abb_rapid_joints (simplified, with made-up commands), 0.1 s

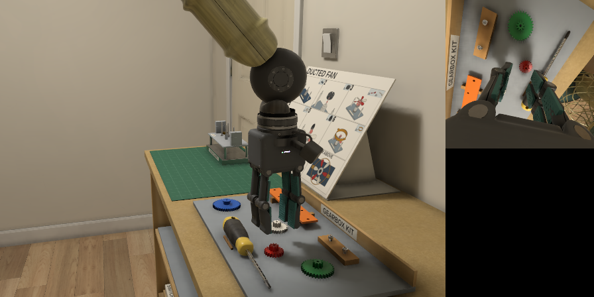R joints 160 10 -49 119 13 -40 -114, 447 -632 65, 0 -1 -100, -81 58 0, 40. Torso joints 484. Base. Camera -169 -917 360, 82 52 -25, 53 -85 -1
MoveAbsJ [159.9,10.3,-49.0,119.2,12.8,-40.5,-113.6], v10, fine, tool0;
g_MoveTo 39.7;
Set_torso [483.7];
Set_base [0.0,0.0,0.0];

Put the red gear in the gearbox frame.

MoveAbsJ [158.7,8.8,-50.0,119.6,16.1,-41.2,-108.6], v60, fine, tool0;
Set_base [0.1,0.0,0.0];
